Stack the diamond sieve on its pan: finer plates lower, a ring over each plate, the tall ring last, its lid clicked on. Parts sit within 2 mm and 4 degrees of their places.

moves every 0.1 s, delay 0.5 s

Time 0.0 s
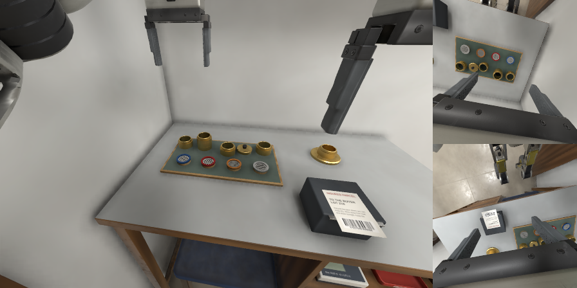C534 R553522288500600500401500515110e612501264 L485514357500600500401500515110e454492300 E509534

hold
B500500498
B500500493
B500500486
B500500479
L501500500 B500500473
B500500467
B500500460
L501500500 B500500454
R501500499 B500500448
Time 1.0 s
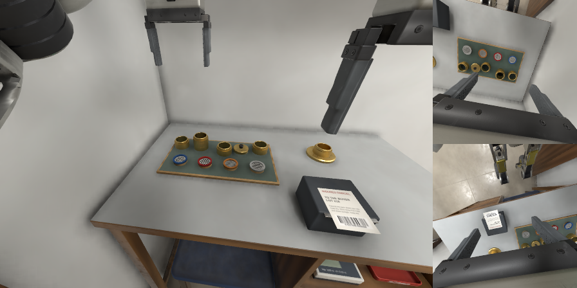C534 R553522288500600500401500515110e612501264 L485514357500600500401500515110e454492300 E509534

B500500443
B500500438
B500500434
L501500500 B500500431
B500500427
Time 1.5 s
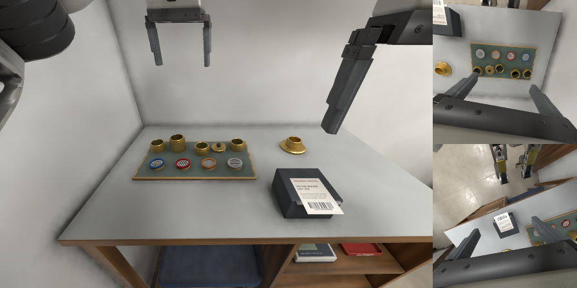C534 R553522288500600500401500515110e612501264 L485514357500600500401500515110e455492300 E509534

B500500424
B500500421
B500500419
B500500418
B500500418
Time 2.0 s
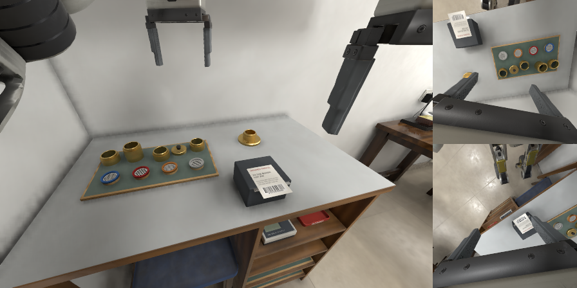C534 R553522288500600500401500515110e612501264 L485514357500600500401500515110e455492300 E509534

B500500418
B500500418
B500500418
B500500420
B500500423
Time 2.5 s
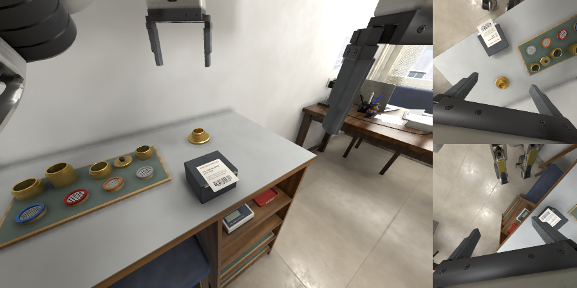C534 R553522288499600500401500515110e612501264 L485514357500600500401500515110e455492300 E509534

R500500500 B500500426
B500500428
B500500432
B500500436
B500500441
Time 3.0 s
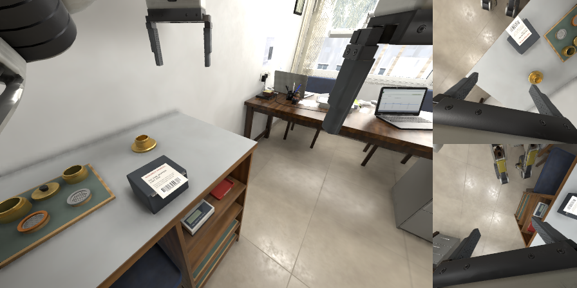C534 R553522288499600500401499515110e612501264 L485514357500600500401500515110e455492300 E509534

B500500446
L499500500 B500500452
B500500457
B500500463
B500500470
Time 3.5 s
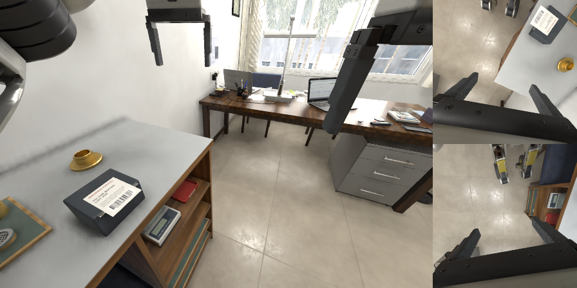C534 R553522288499600500401499515110e612501264 L485514357500600500401500515110e455492300 E509534

B500500477
R499500501 L499500500 B500500483
L498500500 B500500490
B501500496
B507500499
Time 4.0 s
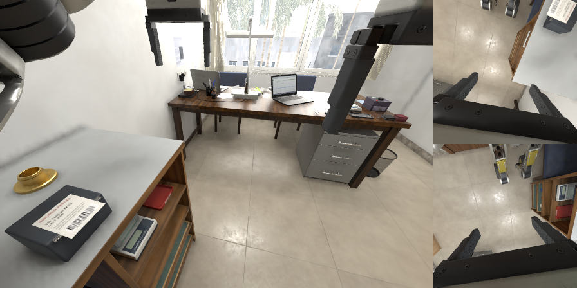C534 R553522288499600500401499515110e612501264 L485514357500600500401500515110e455492300 E509534

B518500500
B531500501
B542500501
B551500500
B557500500
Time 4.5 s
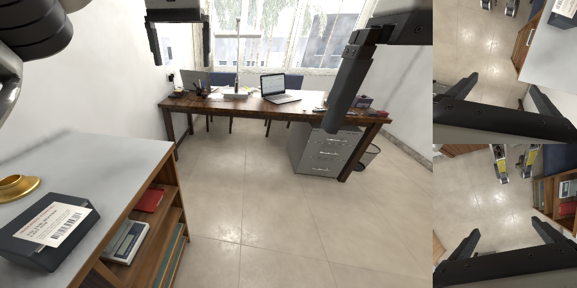C534 R553522289500600500401500515110e612501265 L485514357500600500401500515110e454492301 E509534

B561500500
B563500500
B562500500
B558500500
B552500500
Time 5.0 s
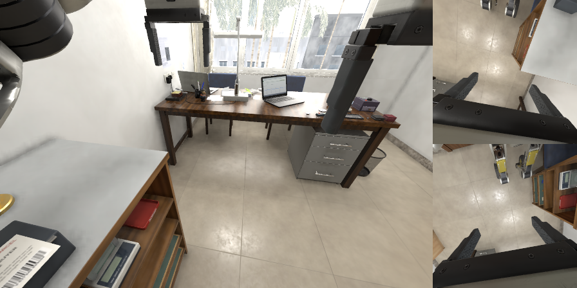C534 R553522289500600500401500515110e612501265 L485514357500600500401500515110e454492300 E509534

B545500501
B535500501
B524500500
B512500500
B503500502
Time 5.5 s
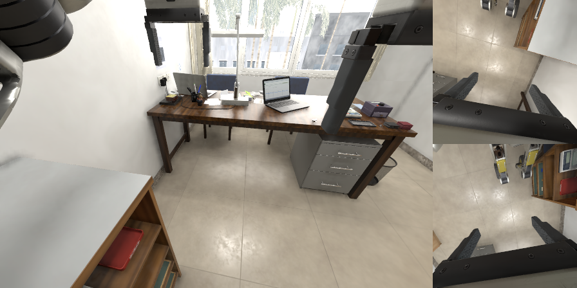C534 R553522289500600500401500515110e612501264 L485514357500600500401500515110e454492300 E509534

B499500509
B499500519
B500500528
R499500501 B501500537
L499500500 B501500545
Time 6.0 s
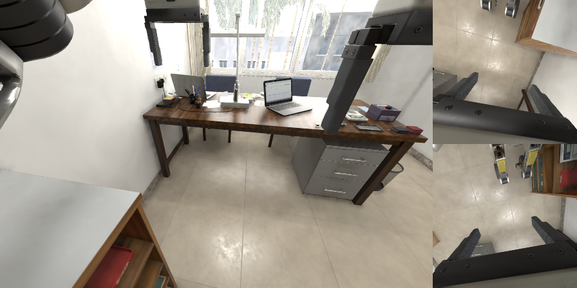C534 R553522289500600500401500515110e612501264 L485514357500600500401500515110e454492300 E509534

B500500552
R499500500 B500500559
L499500499 B500500565
B500500570
B500500574
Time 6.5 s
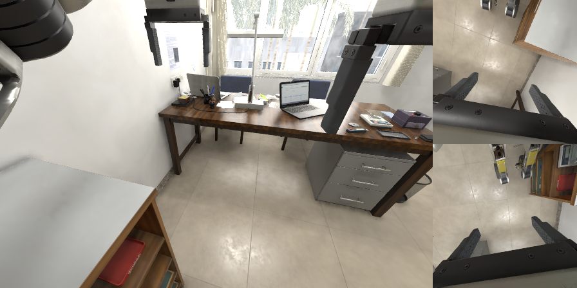C534 R552522289500600500401500515110e612501265 L484514357500600500401500515110e454492300 E509534

B500500577
B500500578
B500500579
B500500579
B500500578
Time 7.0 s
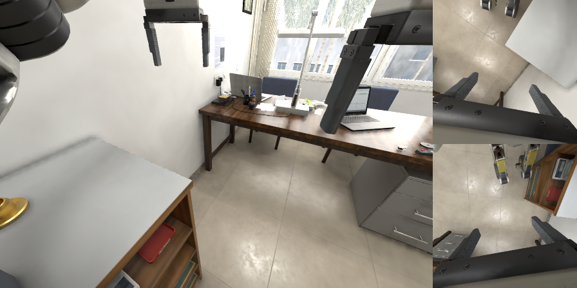C534 R552522289500600500401500515110e612501265 L484514357500600500401500515110e453491300 E509534

B500500576
B500500572
B500500567
B500500561
B500500555
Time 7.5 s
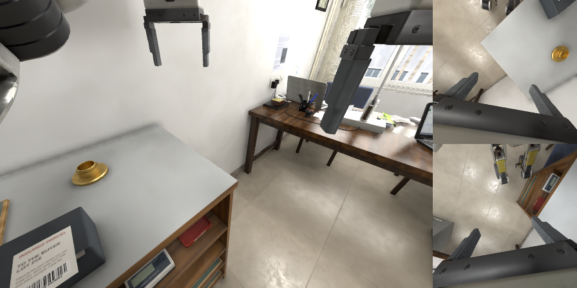C534 R552522289500600500401500515110e612501265 L484514357500600500401500515110e453491300 E509534

B500500548
B500500541
L501499500 B500500532
B500500523
R501500500 L501500500 B500500514
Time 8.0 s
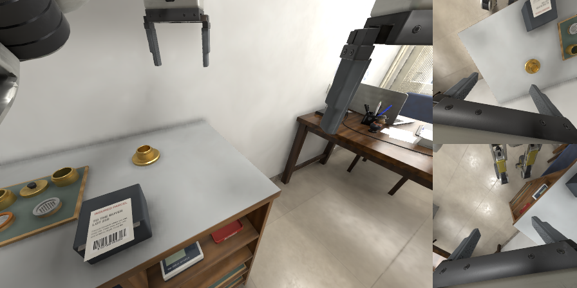C534 R552522289500600500401500515110e612501265 L484514357500600500401500515110e453491300 E509534

R501500499 L501501500
hold
R501500500 L501500500
hold
hold
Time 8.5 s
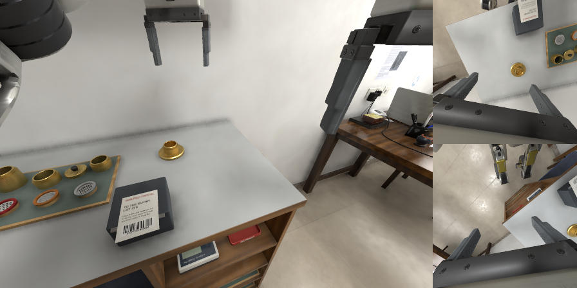C534 R552522289500600500401500515110e612501265 L484514357500600500401500515110e454492300 E509534

E503500
E521498
E551494
E584491
E610488
E620487
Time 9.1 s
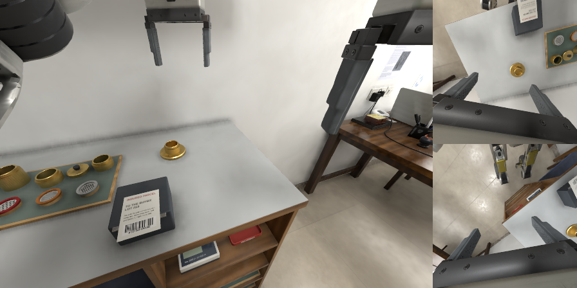C534 R553522288500600500401500516110e612501264 L485514357500600500401500515110e454492300 E509534

E612488
E587491
E552494
hold
hold
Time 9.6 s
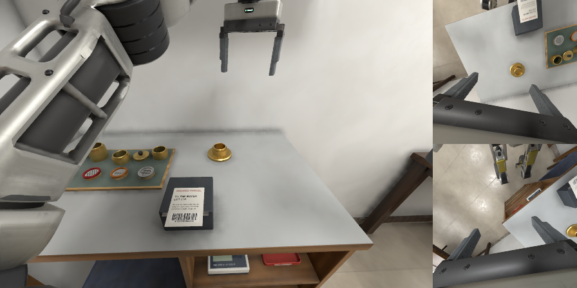C531 R574523262500600500417500556110e617502215 L542515353500600500417500556110e490493315 E534531

hold
hold
hold
hold
L491504504500499500500
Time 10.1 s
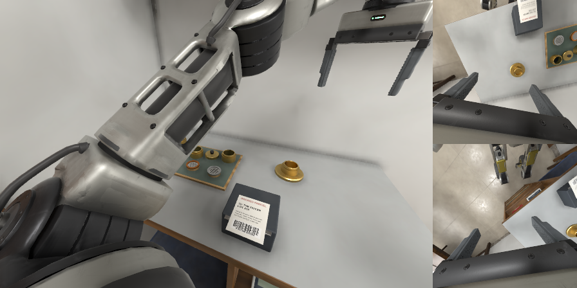C529 R581524240500600500438500578110e608502182 L577516336500600500438500578110e517493315 E551529

L480510508501498499494
L468515513501497498500
L460519515501497498494
L457522516501496499500
L455522516502496499496
L455522516502496499500e448512518
L455522516501496499496e450514514
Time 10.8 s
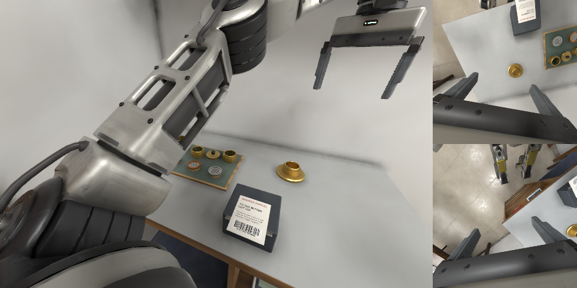C529 R581524239500600500438500579110e608502181 L572519338501600501436500577104e504493325 E552529

L455522517501496499500e452518511
L455522517502496499496
L455522517502496499500
L455522517501496499496
L455522517501496499500
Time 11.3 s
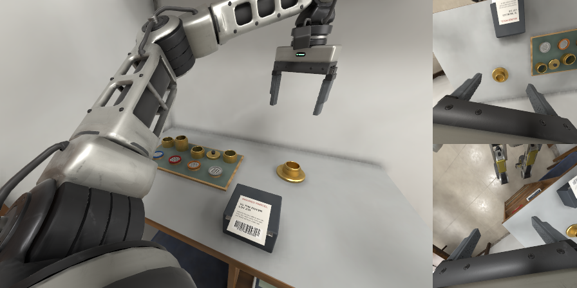C529 R581524239500600500438500579110e608502181 L548531347504600505430499572092e475499338 E552529

L456522517502496499496
L456522517502496499500
L455522517502496499495
L455522517502496499500
L455522517502496499496
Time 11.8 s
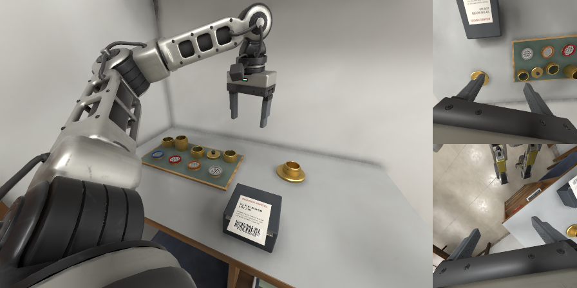C529 R581524239500600500438500579110e608502181 L522543357506599508425500566084e450514340 E552529

L455522517502495499500
L456522516501495499497
L457521516501496499500e482532482
L461519515502497499500e484526482
L471515511502497499500e487513485
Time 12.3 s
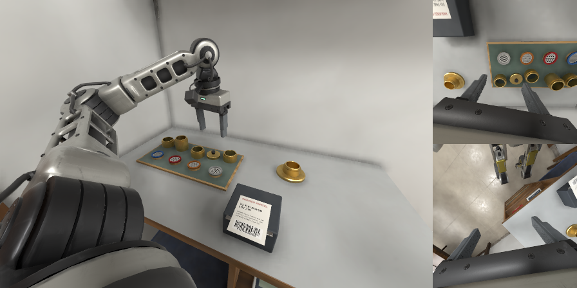C529 R581524239500600500438500579110e608502181 L498555366509599513420499560071e430533334 E552529

L481509507e491504490
L491504504e495499495
L496502502500500500503e498498498
Le499499499
L500500500500499500495
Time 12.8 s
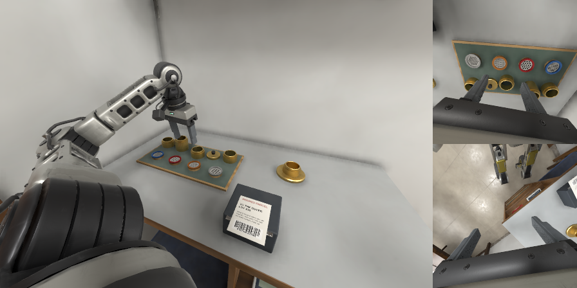C529 R581524239500600500438500579110e608503181 L475567375511598516416500554068e420548324 E552529

hold
hold
hold
hold
hold
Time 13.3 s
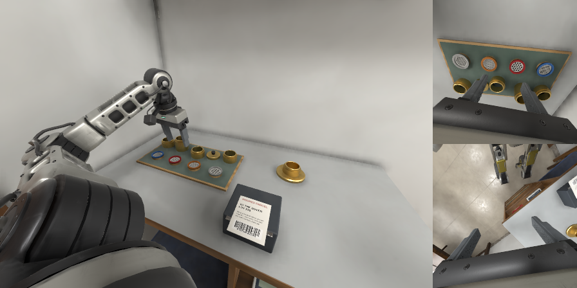C529 R581524239500600500438500579110e608503181 L471569376511598517415500553071e418548323 E552529

L503493500500499500500
L505489499500497500500e503490505
L505492499500492500500e501491503
L504499499500486500500
L504502499500483500500
L504503499500483500500
L504504499500483500500
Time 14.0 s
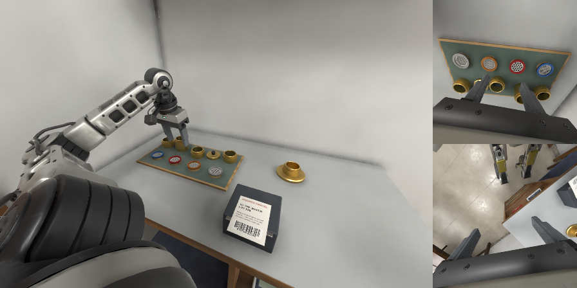C529 R581524239500600500438500579110e608503181 L472567376510598517414500551066e419546324 E552529

L505506499500483500500
L505507499500483500500
L505507498500482500500
L506507498500482500500
L506508498500483500500
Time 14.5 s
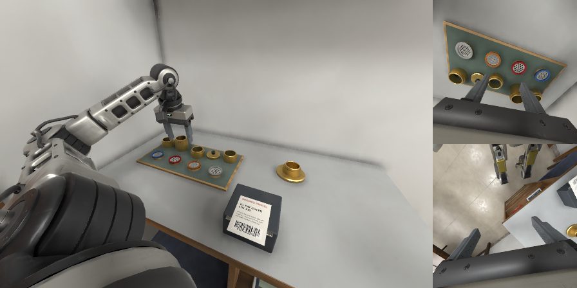C529 R581524239500600500438500579110e608503181 L474567376505598519403500526066e420543325 E552529

L506508499500483500500
L506507499500483500500
L506507498500483500500
L505508498500483500500
L505508498500482500500
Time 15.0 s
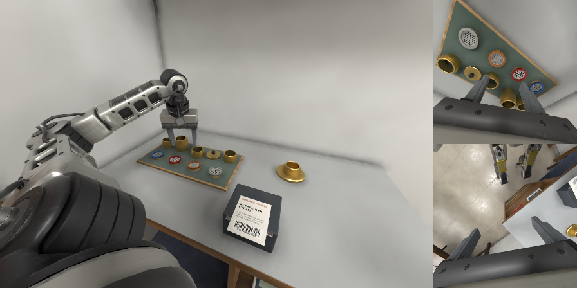C529 R581524239500600500438500579110e608502181 L477571375498598520400500492066e422541327 E552529

L505507498500482500500
L505507498500483500500
L504507499500483500500
L504507499500484500500
L504508498500485500500
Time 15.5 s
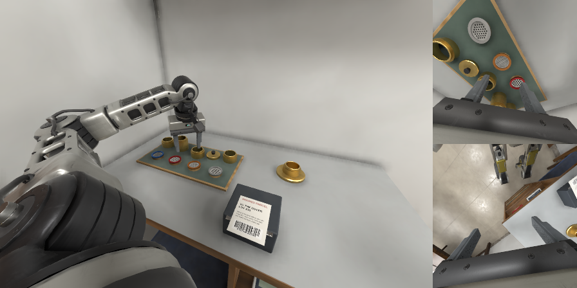C529 R581524239500600500438500579110e608503181 L480575374492598518408500460066e424539330 E552529

L504513498500491499500
L504517499
L502512500500500500500
L501505500
hold
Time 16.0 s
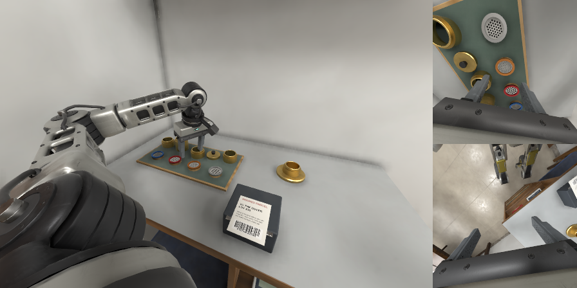C529 R581524239500600500438500579110e608502181 L483579373486598514426499433066e428537332 E552529

hold
hold
hold
hold
L499507499
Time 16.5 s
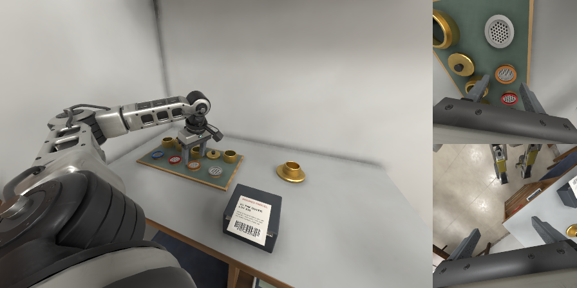C529 R581524239500600500438500579110e608503181 L484585373486598514430500429066e428537332 E552529

L499514499
L499515500
L500512500
L500508500
L500504500
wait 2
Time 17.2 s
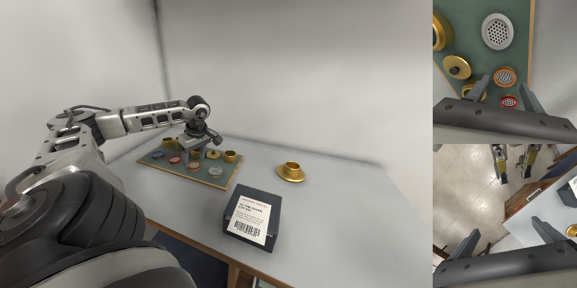C529 R581524239500600500438500579110e608502181 L484589372486598514430500429066e427537332 E552529

L500500500501500500478
hold
L500500500500500500500
hold
hold
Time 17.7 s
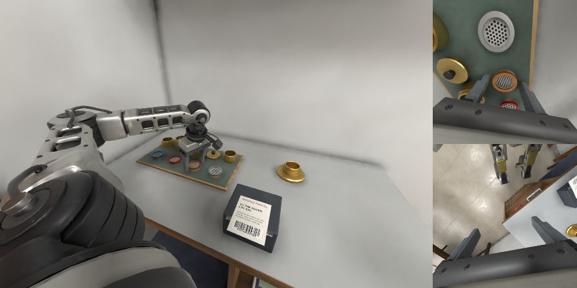C529 R581524239500600500438500579110e608503181 L484591372486598514430500429066e427537332 E552529

hold
L501490499
L505479499
L517474499500503500500
L530474498500506500500
L542479497500510500500
L548487496500514500500
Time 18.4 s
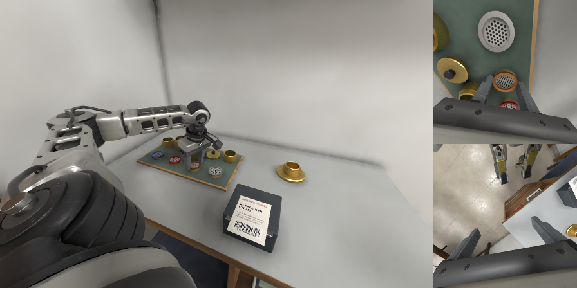C529 R581524239500600500438500579110e608502181 L484590372486598514430500429050e427537332 E552529

L551492496500515500500
L552495496500514500500
L552496496500514500500e542485512
L552496496500513500500
L552495496500513499500
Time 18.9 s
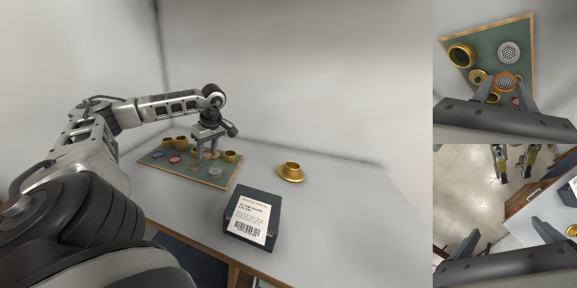C529 R581524239500600500438500579110e608502181 L502578371488598516420500440050e440532340 E552529

L553496496500513499500
L552495496500513499500
L552495496500514500500
L552496496501514500500
L552497496501514499500
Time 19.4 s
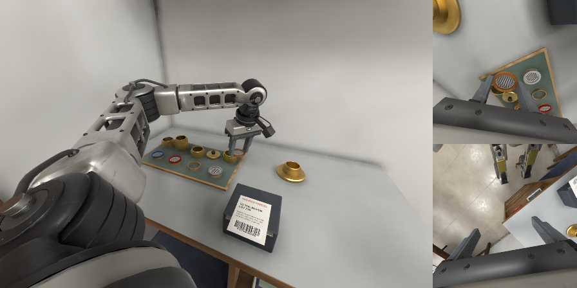C529 R581524239500600500438500579110e608502181 L531575369492598518407499463050e464524346 E552529

L548499496500514499500
L542502497500513500500
L531506498501508500500
L519510499
L508508500
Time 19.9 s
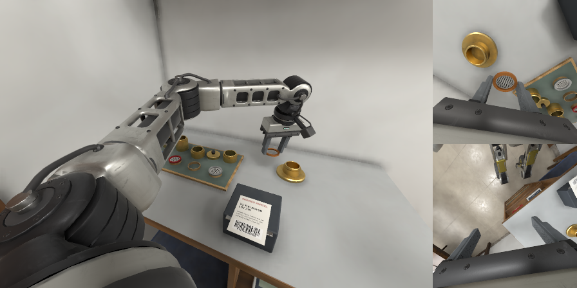C529 R581524239500600500438500579110e608502181 L560573366497598520401500488050e490522344 E552529

L502504500500500499500
hold
hold
hold
hold
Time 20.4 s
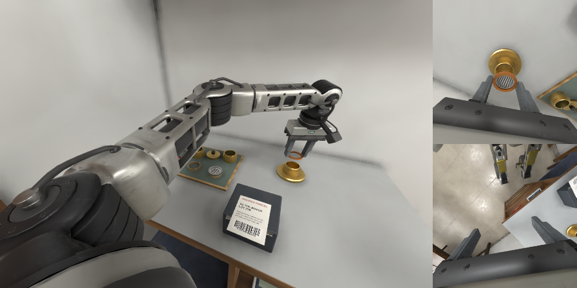C529 R581524239500600500438500579110e608502181 L574576365500598520400499501050e504524339 E552529

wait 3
L500508501
L501516501
L500518501
L500515500
L500510500
L500505500
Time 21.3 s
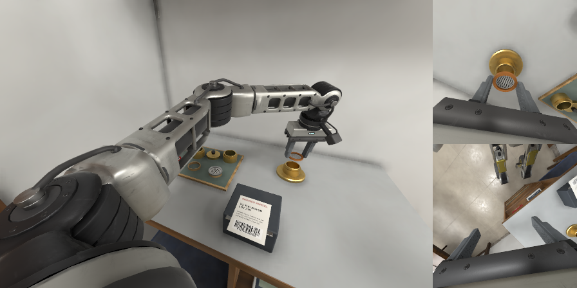C529 R581524239500600500438500579110e608502181 L574578365500598520400500501050e503525340 E552529

L500504500
L500503500
L500502501
hold
hold
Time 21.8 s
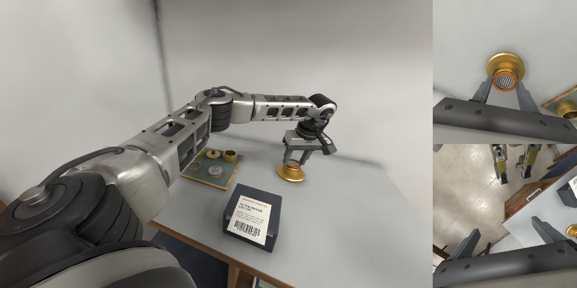C529 R581524239500600500438500579110e608502181 L574585365500598520400500501050e504528340 E552529

L500500500500500500516
hold
hold
hold
L500498500
L500490500
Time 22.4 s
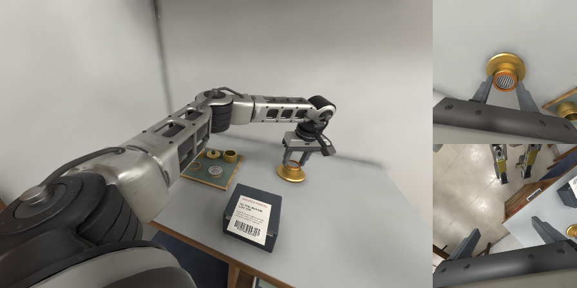C529 R581524239500600500438500579110e608502181 L574585366500598520400500501050e504528340 E552529

L498481501
L487477504500498500500
L476478509500495500505
L471485511500490500500e477489507
L471493511500485500500
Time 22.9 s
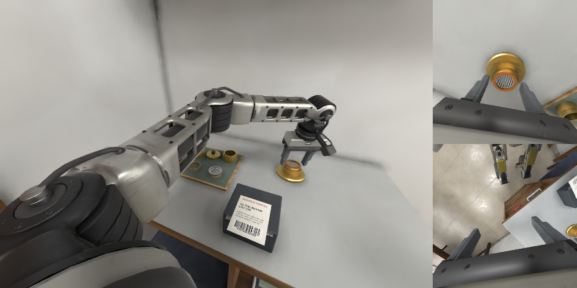C529 R581524239500600500438500579110e608502181 L574584365500598520400500501066e503528340 E552529

L468498512500483501500
L464499513499482501500
L461500514500482500500
L459501515500483500500
L459501515500483500500
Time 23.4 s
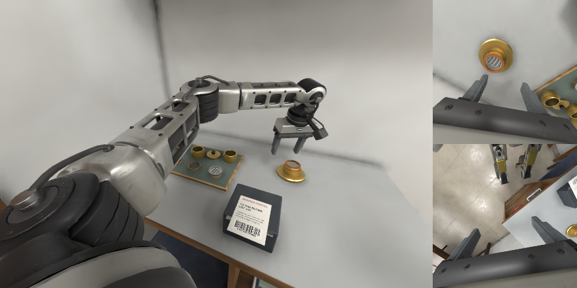C529 R581524239500600500438500579110e608502181 L563575370498598520401501486071e493522343 E552529

L460500515500482500504
L463501513500483500500
L467502512499483500500
L470504511499485501500
L473506510500488501500
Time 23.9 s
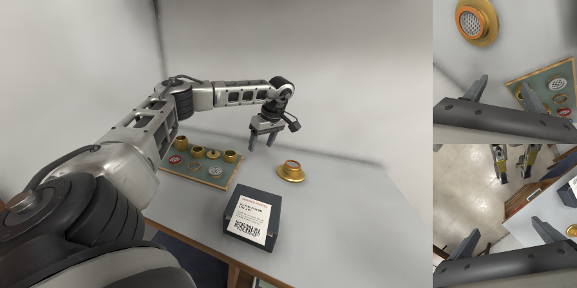C529 R581524239500600500438500579110e608502181 L541575378491598518411500454071e477523346 E552529

L479509507500493500500
L485511505500498500503
L493508503
L498504501500500500495
hold
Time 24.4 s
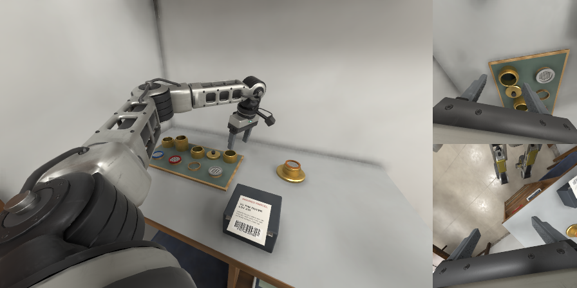C529 R581524239500600500438500579110e608502181 L523576384486598514428500430075e465526346 E552529

hold
hold
hold
hold
L501508500
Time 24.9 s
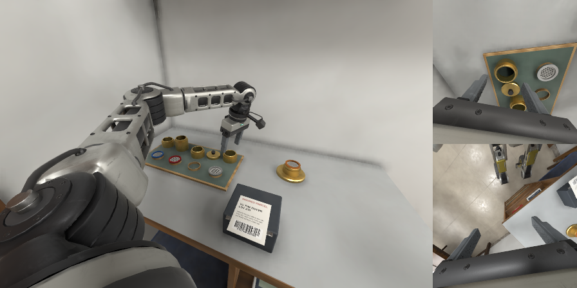C529 R581524239500600500438500579110e608502181 L519580386486598514430500429073e462527346 E552529

L501516499
L500521499
L499520500
L500518501
L500515500e500501500
L500510500
L501504500
